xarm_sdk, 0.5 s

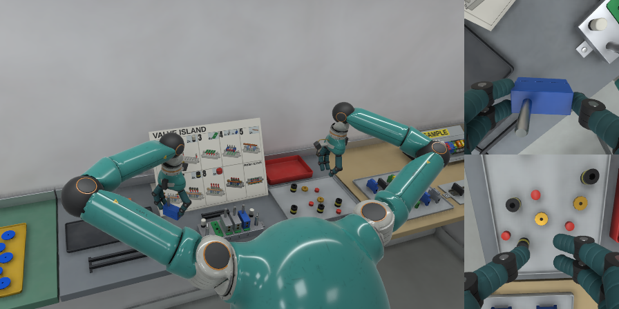R 434 -335 157, 0 0 -100, 100 1 0, 22, tips 0 -20 145, 12 19 146, -12 19 147. L 416 245 135, -1 1 -100, -74 -67 -1, 51, tips 0 34 145, 12 -34 146, -12 -34 146. Base. Camera -485 438 982, 76 -32 -57, -35 -94 7
right.set_servo_cartesian([434.5, -334.9, 156.6, 180.0, 0.0, 90.8])
right.set_gripper_position(147)
right.move_thumb(0.0, -20.0, 145.0)
right.move_index(11.5, 19.0, 146.4)
right.move_middle(-11.5, 19.0, 146.7)
left.set_servo_cartesian([416.1, 245.3, 135.3, -179.7, 0.8, -47.9])
left.set_gripper_position(344)
left.move_thumb(0.0, 34.3, 145.3)
left.move_index(11.5, -33.8, 146.3)
left.move_middle(-11.5, -33.8, 146.4)
base.move(0.0, 0.0, 0.0)

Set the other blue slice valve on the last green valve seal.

right.set_servo_cartesian([434.4, -335.0, 156.2, 180.0, -0.1, 90.9])
right.set_gripper_position(151)
right.move_thumb(0.0, -20.7, 145.2)
right.move_index(11.5, 19.5, 146.6)
right.move_middle(-11.5, 18.7, 146.8)
left.set_servo_cartesian([390.7, 126.6, 152.6, -179.7, 1.0, -87.3])
left.set_gripper_position(244)
left.move_thumb(0.0, 21.5, 142.7)
left.move_index(11.5, -23.1, 144.4)
left.move_middle(-11.5, -23.0, 144.4)
base.move(-0.2, -0.2, 0.0)
